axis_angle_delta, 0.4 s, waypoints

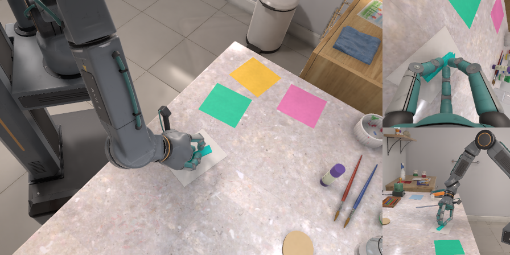R 346 -385 31, 64 23 -74, 65 -67 35, 10, tips 0 -14 148, 10 6 148, -10 6 148. Camera 186 -738 741, 20 50 -84, 97 -25 7

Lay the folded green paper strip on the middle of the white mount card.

position: -1.8 -0.6 4.5; gripper: 5.6; thumb: 0.0 -2.1 -0.1; index: 2.1 1.2 -0.1; middle: -2.1 1.2 -0.1
